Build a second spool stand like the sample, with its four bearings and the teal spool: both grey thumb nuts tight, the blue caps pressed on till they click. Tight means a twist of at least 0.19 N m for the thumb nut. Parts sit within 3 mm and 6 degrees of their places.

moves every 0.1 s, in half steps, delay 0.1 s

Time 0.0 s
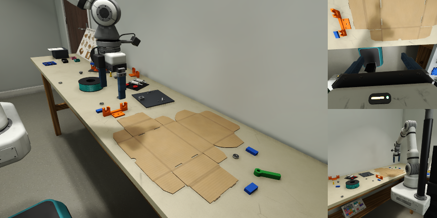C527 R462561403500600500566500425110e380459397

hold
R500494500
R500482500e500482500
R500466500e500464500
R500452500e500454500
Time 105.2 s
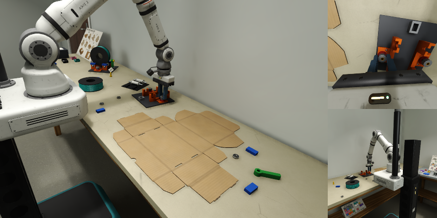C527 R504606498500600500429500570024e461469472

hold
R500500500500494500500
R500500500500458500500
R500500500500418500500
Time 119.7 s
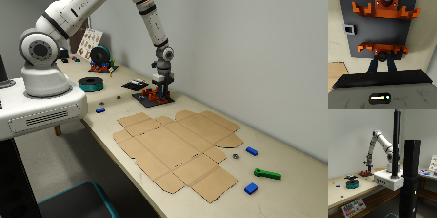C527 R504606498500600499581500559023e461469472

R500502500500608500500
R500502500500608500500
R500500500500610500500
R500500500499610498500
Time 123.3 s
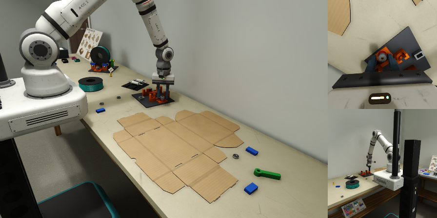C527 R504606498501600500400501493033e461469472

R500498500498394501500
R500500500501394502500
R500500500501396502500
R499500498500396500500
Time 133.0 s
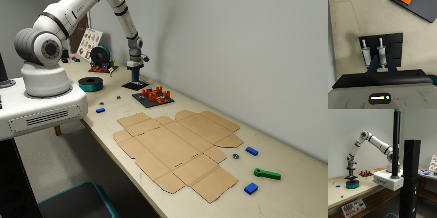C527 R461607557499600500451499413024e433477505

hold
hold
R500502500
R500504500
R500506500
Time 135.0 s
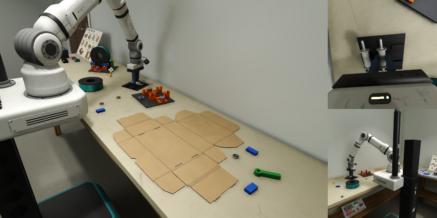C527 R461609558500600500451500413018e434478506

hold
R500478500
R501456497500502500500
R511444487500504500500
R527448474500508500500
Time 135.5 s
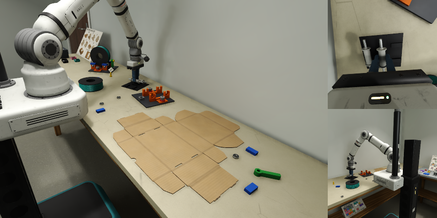C527 R461604557500600500451500413018e433476504

R552454453500516500500
R572458435500524500500
R587466421500528500500
R593474415500530500500
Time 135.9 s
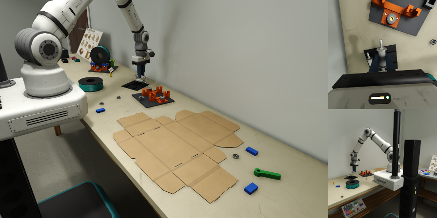C527 R473595547499600500440500420018e436468496

R596484412499530498500
R596490412499530498500
R592500416498528501500
R583510425498526501500
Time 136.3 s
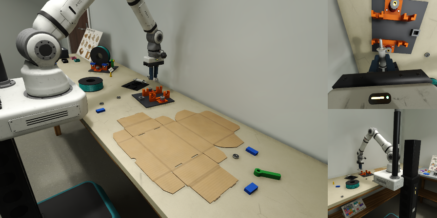C527 R492592529500600501424500435018e446465485

R562522445500520500500
R538526464499512498500
R519518484499506498500
hold
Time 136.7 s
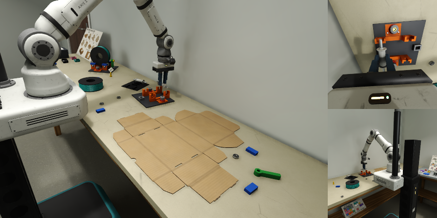C527 R504596518499600500417499445018e454468480

hold
hold
hold
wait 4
R500502500504500503500
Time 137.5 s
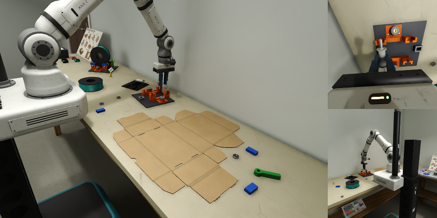C527 R504596518500600500416500445018e455469480

R498506501507500505500
R499510503511500508500
R499510503513500507500
R501510502510500506500
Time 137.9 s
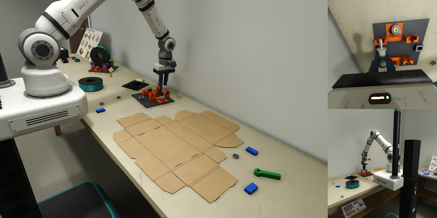C527 R504598519496600506416500445018e457469479

R500510500506502503500
R500510500504500503500
R500508500
R503506496500500500500
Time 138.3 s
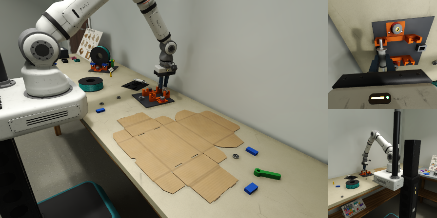C527 R504600519493599510416500445018e459471478

R503504496
R503504496496500497500
R501506497493500495500
R500506500490500494500
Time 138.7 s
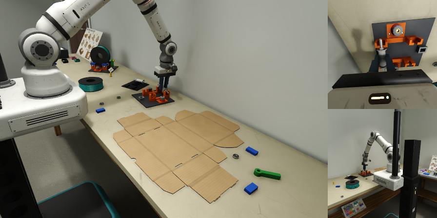C527 R505601518494599508416500445018e459472478

R500508500490500494500
R500508500493500495500
R498510501495500496500
R498510501496500497500
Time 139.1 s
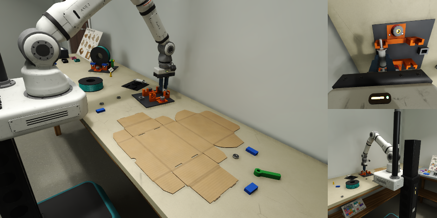C527 R505603518498600502416500445018e458473481

R500512500
R500508500
hold
hold
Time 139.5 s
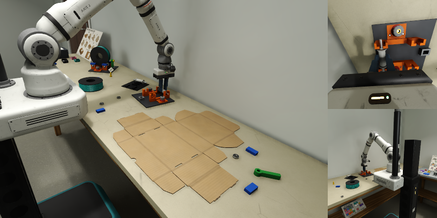C527 R505605518500600501416500445018e458474482

R500500500500500500500
hold
hold
hold
R500500500500500500511
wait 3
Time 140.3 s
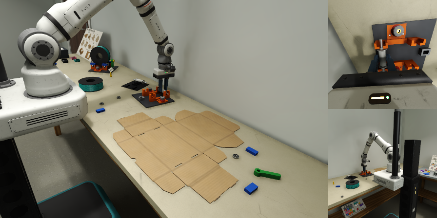C527 R505605518500600501416500446026e458474482

hold
hold
R500480500501500502500
R496460502
R490450512500496500500
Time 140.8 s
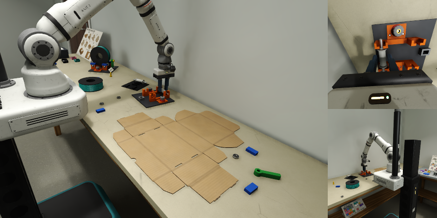C527 R505604518499600501416500446029e458473482

R477454525500492500500
R459460555500484500500
R441468578500478500500
R428478592499474498500
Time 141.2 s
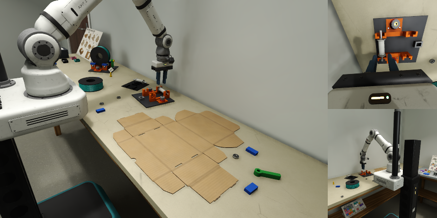C527 R499593526499600501421500439029e450467484

R428486592500476500500
R438492580500478500500
R449498567500482500500
R447504568500480500500
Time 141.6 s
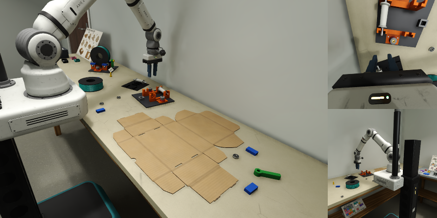C527 R486591542500600500431500428029e443468490

R440506579500478500500
R433514587500476500500
R435522583500476500500
R450530564500482500500
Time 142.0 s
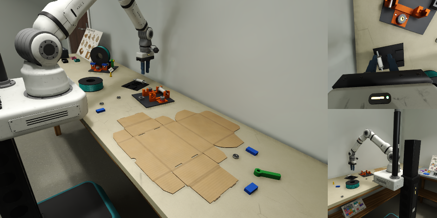C527 R474592558500600500443500418029e437472499

R469530541502490499500
R485520519503496501500
hold
R500500500
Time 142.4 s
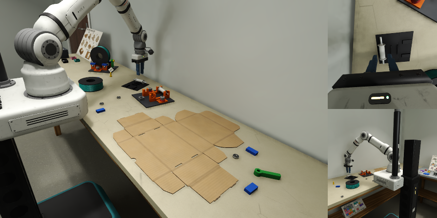C527 R467598568500600500450500413029e434478506

R501500497500500500500
hold
hold
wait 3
R500522500500498500494
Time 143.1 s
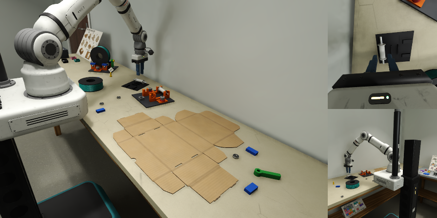C527 R467598568500600500450500413029e434478506

R501544502
R501554502
R501544502
R499524498
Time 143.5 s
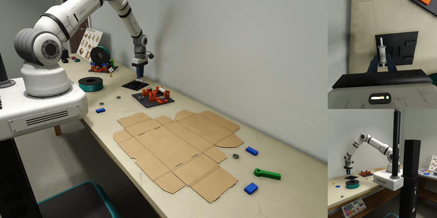C527 R467605568500600500451500413023e435482508

hold
hold
hold
R498500501
R498502501
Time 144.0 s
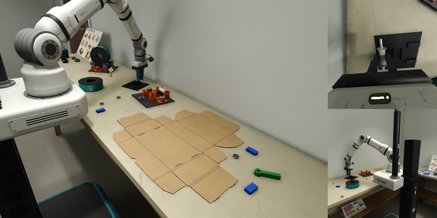C527 R467608568500600500451500413023e436484509

R500506500
R502506499
R500508500
R500506500
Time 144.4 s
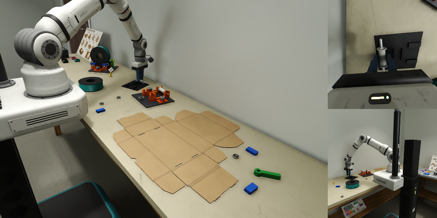C527 R467609568500600500451500413023e436485510

R500508500
R500500500
hold
hold
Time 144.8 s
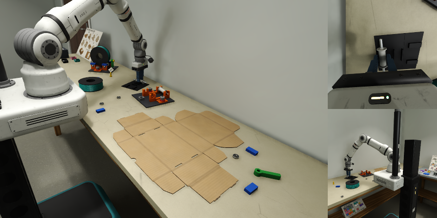C527 R467609568500600500451500413023e436485510

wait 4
R500500500500500500476
hold
hold
hold
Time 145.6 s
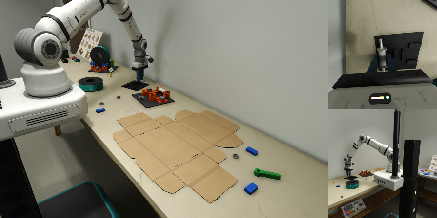C527 R467609568500600500451500413020e436485510

hold
hold
R500480500
R499460498
R502448487500504500500
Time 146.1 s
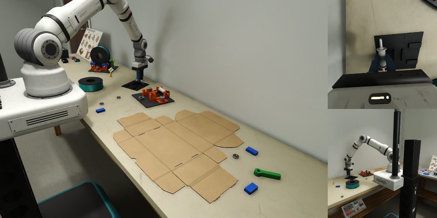C527 R467609568500600500451500413018e436485509

R508452471500506500500
R518456443500512500500
R525460419500518500500
R530466398498522501500
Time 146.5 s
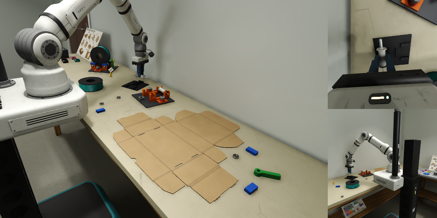C527 R469599562500600500447500415018e435476503

R533472390498524501500
R536480387498526501500
R536484384500526500500
R536490382499526498500
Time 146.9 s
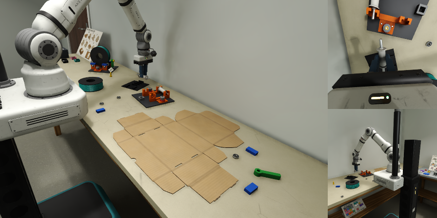C527 R475593540500600500434500425018e439465491

R535496385499524498500
R534506392498524501500
R531514403498522501500
R521522428498516501500
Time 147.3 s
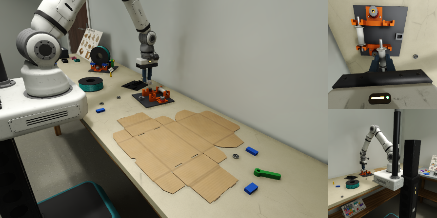C527 R483592517500600501421500438018e443458479

R513524455499508498500
R505516479499504498500
hold
hold
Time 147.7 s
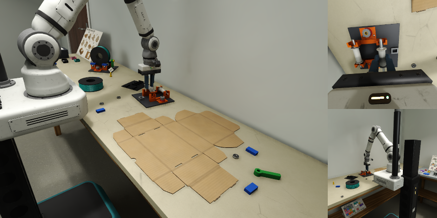C527 R486596506500600500417500445018e447459475

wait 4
R500500500
hold
hold
hold
R500502500504500503500
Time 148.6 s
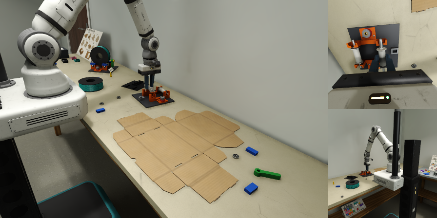C527 R486596506500600500417500445018e447459475

R499506503507500505500
R499508503511500508500
R497510504514502509500
R498510501512502505500
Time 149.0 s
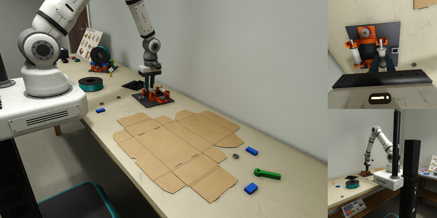C527 R486598507496600506416500445018e449460474

R500510500506500503500
R500508500
R500508500
R501506497
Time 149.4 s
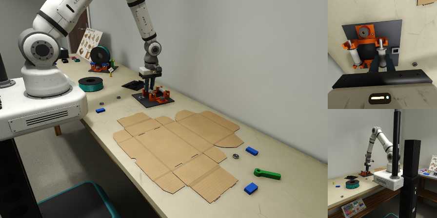C527 R485600507494599510416500445018e451461473

R503506496499500498500
R503504496496500497500
R502506499493500495500
R500506500492500493500
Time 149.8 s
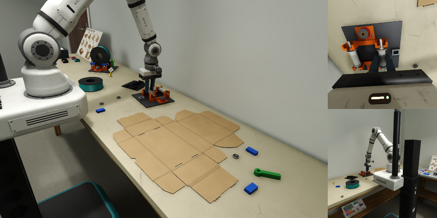C527 R486601506495600508416500445018e452462474

R500508500492500493500
R500508500493500495500
R500510500494500497500
R500510500
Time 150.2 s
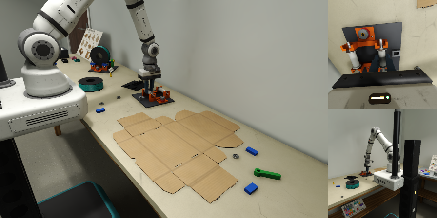C527 R486603506499600502416500446018e451463477

R500512500
R500508500
hold
hold
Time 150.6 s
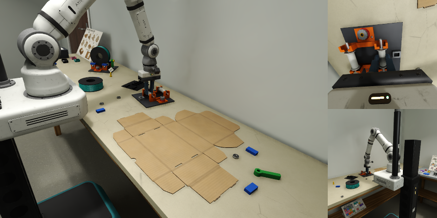C527 R486604506500600501416500446018e451464478

R500500500500500500500
hold
hold
hold
R500500500500500500511
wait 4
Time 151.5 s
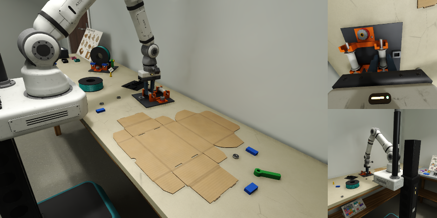C527 R486605506500600501416500446027e451464478

hold
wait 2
R500480500
R496458500501498502505
R482448500500488509500
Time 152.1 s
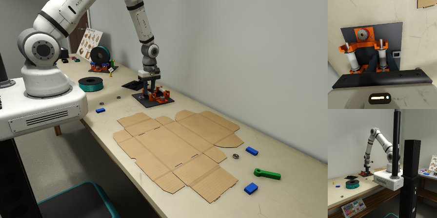C527 R486603506500600501416500446029e451463478

R469452501499474516500
R451466501498460526500
R437476501499450532500
R436488499501452533500
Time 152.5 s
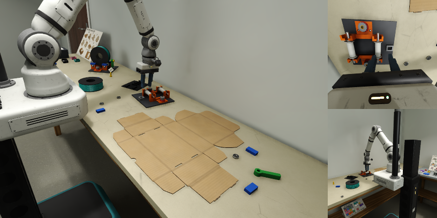C527 R480594506489599499427492433034e446458474

R444494500505456531500
R448498500507460530500
R449500502509462529500
R450502499509464529500
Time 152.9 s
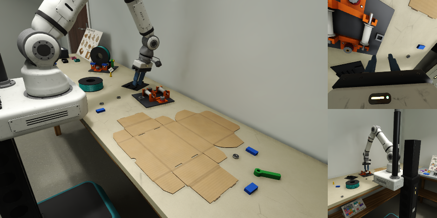C527 R468592506469595495455480413034e447459476

R450504499510464528500
R450508499513464529500
R448510500516464530500
R439518500518462535500
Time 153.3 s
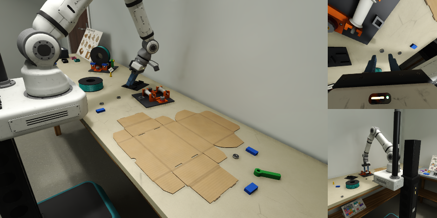C527 R457593506452587491484481403034e449463479

R435524500523460540500
R444534500523466535500
R462534500517476525500
R478524498509488513500
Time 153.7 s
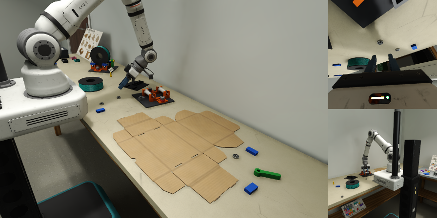C527 R445598507434574488513495401034e453471486

hold
hold
hold
hold
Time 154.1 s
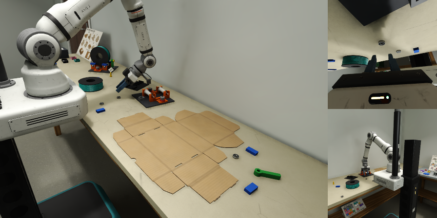C527 R442601506430571487519500402034e455475488

hold
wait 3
R498520501500498500500
R497538499
R497546499
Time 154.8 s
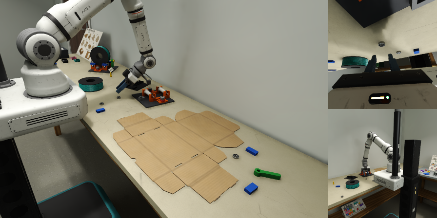C527 R442604506431571487519500402034e455476488

R500538500
R500522500
hold
hold
